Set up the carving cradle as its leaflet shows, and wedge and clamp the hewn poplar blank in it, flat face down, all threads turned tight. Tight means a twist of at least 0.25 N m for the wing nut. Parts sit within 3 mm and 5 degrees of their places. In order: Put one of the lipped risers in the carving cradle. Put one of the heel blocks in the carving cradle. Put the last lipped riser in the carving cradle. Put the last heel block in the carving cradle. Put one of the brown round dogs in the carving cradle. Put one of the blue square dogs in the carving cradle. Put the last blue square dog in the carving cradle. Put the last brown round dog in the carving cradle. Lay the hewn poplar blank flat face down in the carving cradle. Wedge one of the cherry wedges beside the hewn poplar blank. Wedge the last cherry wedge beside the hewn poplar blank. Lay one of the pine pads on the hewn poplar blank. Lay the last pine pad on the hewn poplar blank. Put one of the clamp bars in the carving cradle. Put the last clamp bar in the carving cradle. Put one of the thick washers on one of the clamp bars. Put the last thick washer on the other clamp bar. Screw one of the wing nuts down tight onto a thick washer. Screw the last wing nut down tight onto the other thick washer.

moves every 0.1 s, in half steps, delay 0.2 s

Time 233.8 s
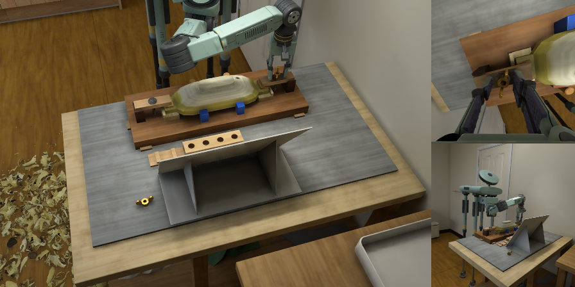C551 R556751528500600501400500498040e473706495

R498500501500376500500e497492503
R498500501500376500500e498498501
R500500500500378500500e500500500
R500500500499378498500e500502500
R500500500500378500460e503508497
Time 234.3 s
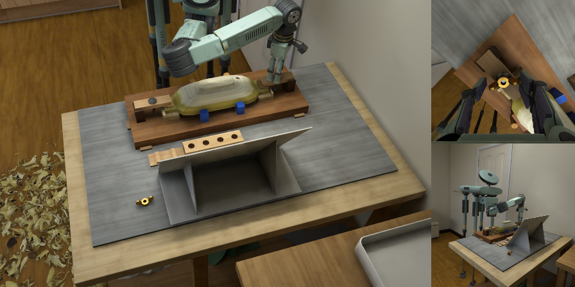C551 R556751528500600500468500405064e474709494

R500500500500378500460e497500499
R499502498500380500460e494494502
R497500499500396500460e494494502
R500500500500424500460
R500500500500480500468
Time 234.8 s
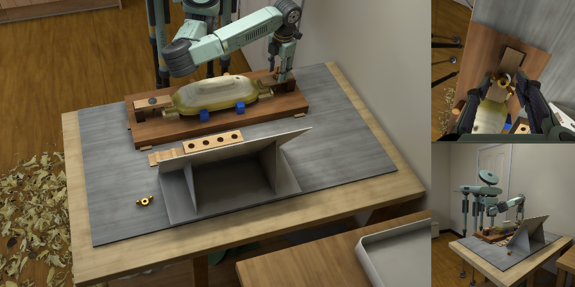C551 R556751528500600500568500426047e474709494

R500500500500530500500
R498500501500570500500
R499500503500590500500e487464514
R499500503500602500500
R501500502500602500500e490464517
